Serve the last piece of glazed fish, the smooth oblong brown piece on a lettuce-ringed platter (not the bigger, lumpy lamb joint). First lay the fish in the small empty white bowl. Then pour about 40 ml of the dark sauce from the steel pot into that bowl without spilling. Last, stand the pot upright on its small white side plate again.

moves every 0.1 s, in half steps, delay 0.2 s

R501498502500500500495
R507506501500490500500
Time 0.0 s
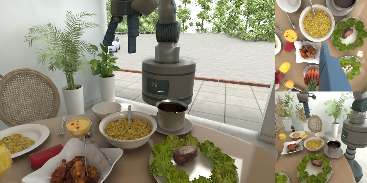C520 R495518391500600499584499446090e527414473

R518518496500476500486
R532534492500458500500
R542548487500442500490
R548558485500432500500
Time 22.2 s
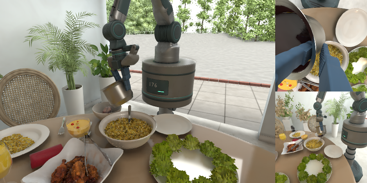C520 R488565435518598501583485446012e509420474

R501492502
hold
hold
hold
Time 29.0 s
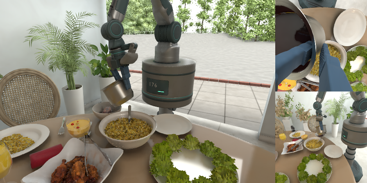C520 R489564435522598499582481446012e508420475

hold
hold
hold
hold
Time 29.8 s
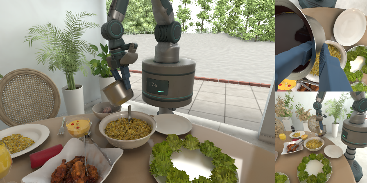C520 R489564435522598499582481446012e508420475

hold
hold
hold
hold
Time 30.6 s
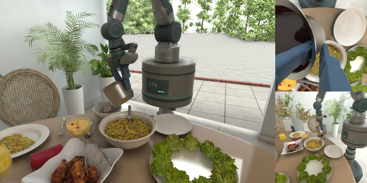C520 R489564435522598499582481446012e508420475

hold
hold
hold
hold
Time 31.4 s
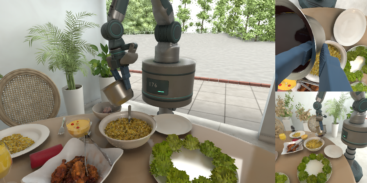C520 R489564435522598499582481446012e508420475

hold
hold
hold
hold
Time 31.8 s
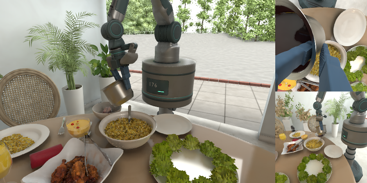C520 R489564435522598499582481446012e508420475

hold
hold
hold
hold
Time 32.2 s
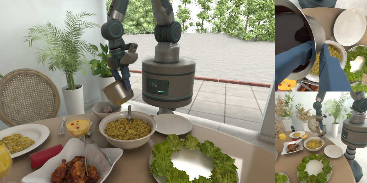C520 R489564435522598499582481446012e508420475

hold
hold
hold
hold
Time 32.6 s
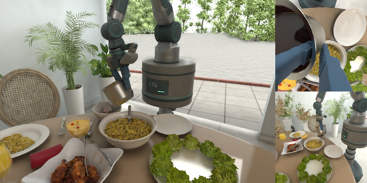C520 R489564435522598499582481446012e508420475

hold
hold
hold
hold
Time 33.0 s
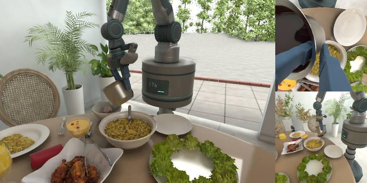C520 R489564435522598499582481446012e508420475

hold
hold
hold
hold
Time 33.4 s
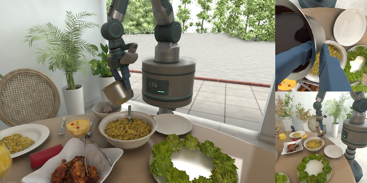C520 R489564435522598499582481446012e508420475

hold
hold
hold
hold
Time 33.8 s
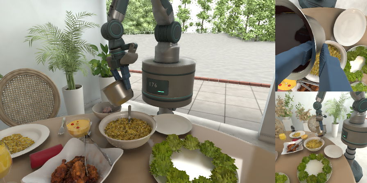C520 R489564435522598499582481446012e508420475

hold
hold
hold
hold
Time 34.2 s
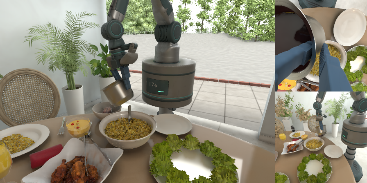C520 R489564435522598499582481446012e508420475

hold
hold
hold
hold
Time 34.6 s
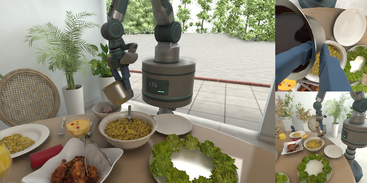C520 R489564435522598499582481446012e508420475

hold
hold
hold
hold
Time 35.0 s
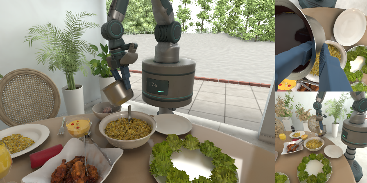C520 R489564435522598499582481446012e508420475

hold
hold
hold
hold
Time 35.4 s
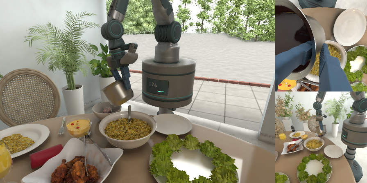C520 R489564435522598499582481446012e508420475

hold
hold
hold
hold
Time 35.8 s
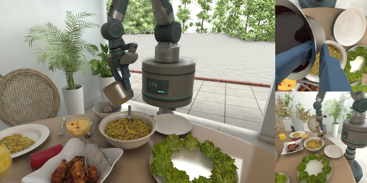C520 R489564435522598499582481446012e508420475

hold
hold
hold
hold
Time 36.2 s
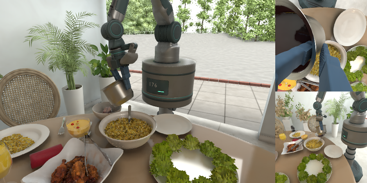C520 R489564435522598499582481446012e508420475

hold
hold
hold
hold
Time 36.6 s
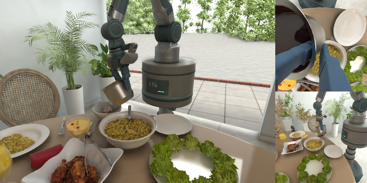C520 R489564435522598499582481446012e508420475

hold
hold
hold
hold
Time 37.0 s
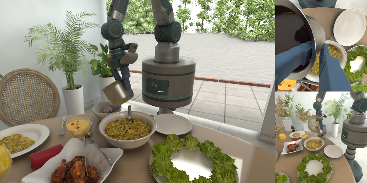C520 R489564435522598499582481446012e508420475

hold
hold
hold
hold
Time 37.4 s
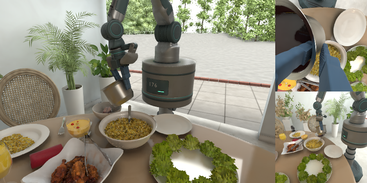C520 R489564435522598499582481446012e508420475

hold
hold
hold
hold
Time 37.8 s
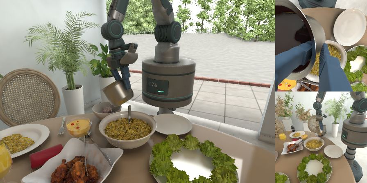C520 R489564435522598499582481446012e508420475

hold
hold
hold
hold
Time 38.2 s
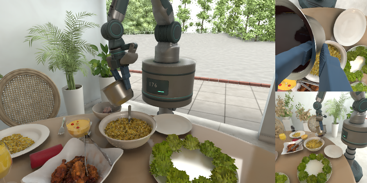C520 R489564435522598499582481446012e508420475

hold
hold
hold
hold
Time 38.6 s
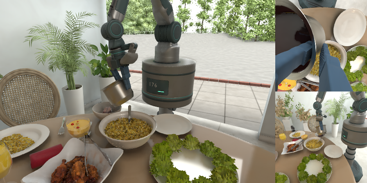C520 R489564435522598499582481446012e508420475

hold
hold
hold
hold
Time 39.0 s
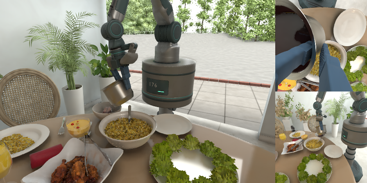C520 R489564435522598499582481446012e508420475

hold
hold
hold
hold
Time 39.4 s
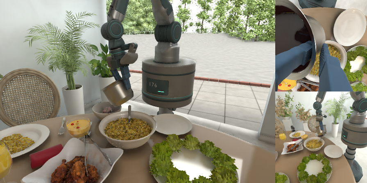C520 R489564435522598499582481446012e508420475

hold
hold
hold
hold
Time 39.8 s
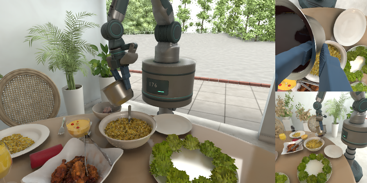C520 R489564435522598499582481446012e508420475

hold
hold
hold
hold
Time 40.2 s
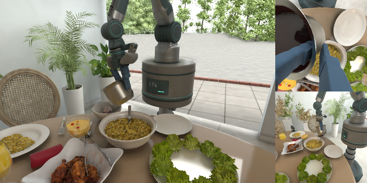C520 R489564435522598499582481446012e508420475

hold
hold
hold
hold
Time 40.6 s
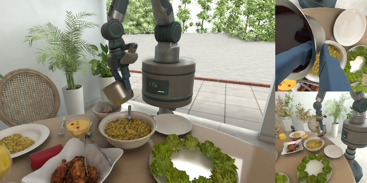C520 R489564435522598499582481446012e508420475

hold
hold
hold
hold
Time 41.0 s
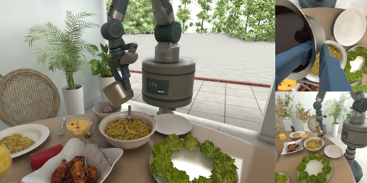C520 R489564435522598499582481446012e508420475

hold
hold
hold
hold
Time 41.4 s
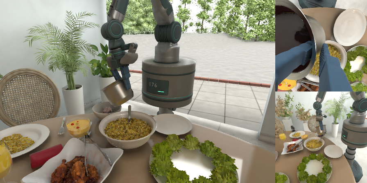C520 R489564435522598499582481446012e508420475

hold
hold
hold
hold
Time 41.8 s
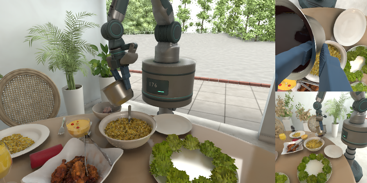C520 R489564435522598499582481446012e508420475

hold
hold
hold
hold
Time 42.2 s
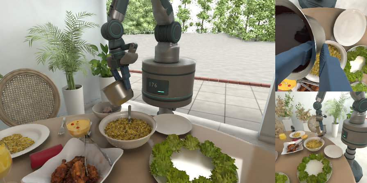C520 R489564435522598499582481446012e508420475

hold
R503494503503500505500
R507494501505500511500
R509494500507500515500
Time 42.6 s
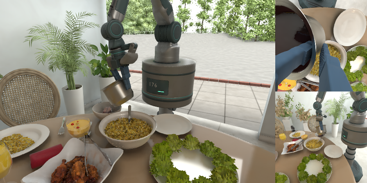C520 R489564435521598499582482446012e508420475

R511494499507500515500
R511496499507500515500
R511496499507500515500
R511496499508500516500
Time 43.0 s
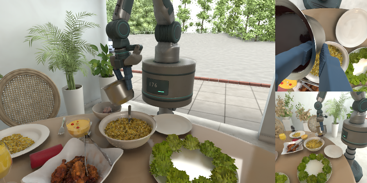C520 R490564435513599503583490445012e511419474

R511494499508500516500
R513494500507500515500
R513496499507500515500
R511496499507500515500
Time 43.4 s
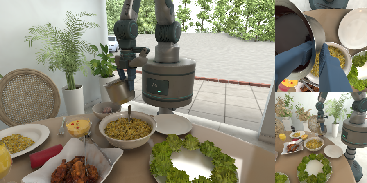C520 R493565434503600508584502445012e517418471

R513496499508498516500
R513494500506500517500
R515494500506500517500
R515494500507500515500
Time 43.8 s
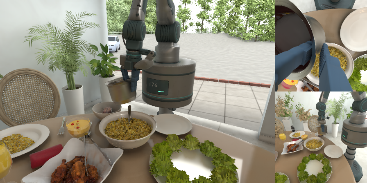C520 R495565433494599511583511446012e520418469

R515496500507500515500
R516496497507500515500
R521494497508500516500
R526494495507500519500
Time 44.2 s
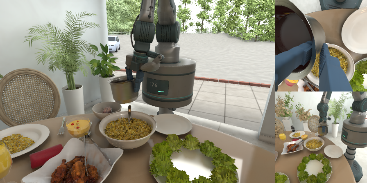C520 R498566433485598515582521446012e524419467

R533496496507498519500
R549496493508498516500
R566498490506500513500
R577498485504500509500
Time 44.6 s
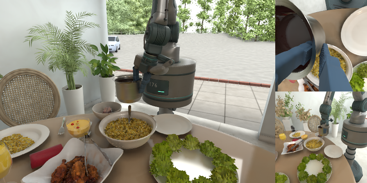C520 R504566432474595518579532448012e531420463

R581498485
R583498484501498502500
R584500486
R584498486
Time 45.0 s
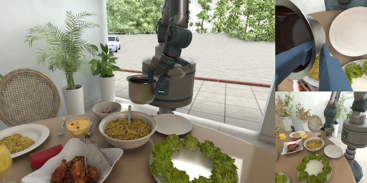C520 R521567428470593520578536448012e541422458

R582500487503498501500
R579508486
R575520485
R561532489
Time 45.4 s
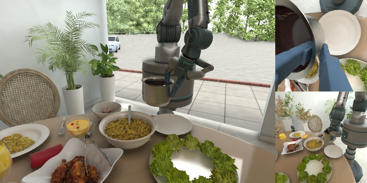C520 R540569424470593520579536450012e554424455

R546542494501498502500
R530550497
R521554497
R513554500
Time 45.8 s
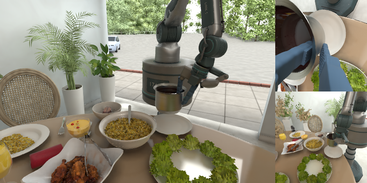C520 R550577422470594519579535450012e560430450

R510548502
R505532502
R503518501
R501504502
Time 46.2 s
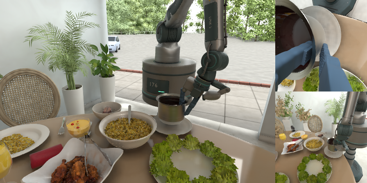C520 R553590421471594519579535450012e565440441

hold
hold
R499492503503500505500
hold
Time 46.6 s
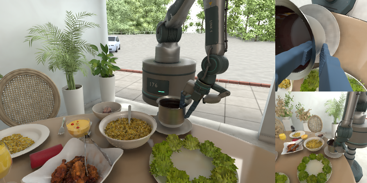C520 R554592421471594519579535450012e565442440

hold
hold
hold
R497492503
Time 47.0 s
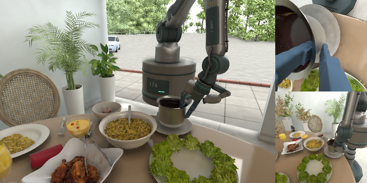C520 R554592421470593519579536450012e565442440

R495490504
hold
hold
hold
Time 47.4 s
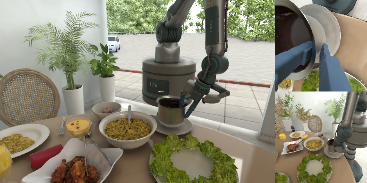C520 R553591421470593519579536450012e565442440

hold
hold
hold
hold
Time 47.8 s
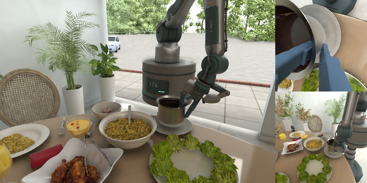C520 R553591421470593519579536450012e565442440

hold
hold
hold
hold
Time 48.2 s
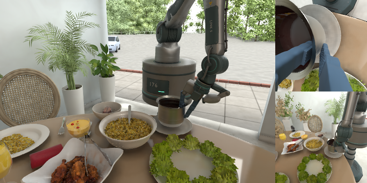C520 R553591421470593519579536450012e565442440

hold
hold
hold
hold
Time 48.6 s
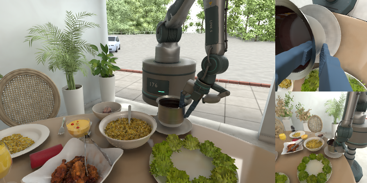C520 R553591421470593519579536450012e565442440

hold
hold
hold
hold
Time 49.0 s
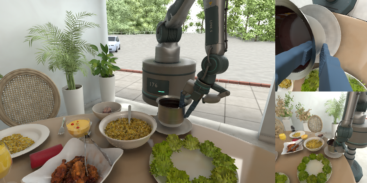C520 R553591421470593519579536450012e565442440

hold
hold
hold
hold
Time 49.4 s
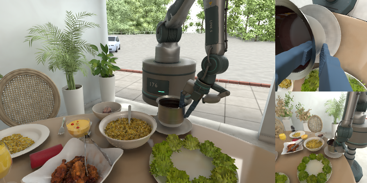C520 R553591421470593519579536450012e565442440

hold
hold
R499496503
R499500503
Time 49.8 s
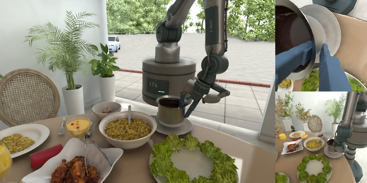C520 R553591421470593519579536450012e565442440

R499506503
R499508503
R501510502
R501510502
